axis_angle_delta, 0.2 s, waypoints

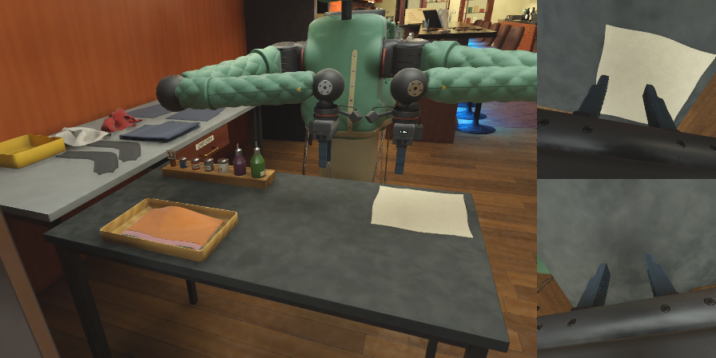R 605 49 149, 6 -1 -100, 100 0 6, 48. L 604 251 150, 6 0 -100, -100 0 -6, 48. Base. Camera 1555 257 525, -85 -34 -41, -36 93 -5

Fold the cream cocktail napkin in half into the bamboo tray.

right position: -1.5 3.8 -0.1; rotation: 0.10 -0.99 -0.07 3.8
left position: -1.5 3.8 -0.1; rotation: 0.11 -0.99 -0.07 3.6
base: 0.0 0.0 0.0
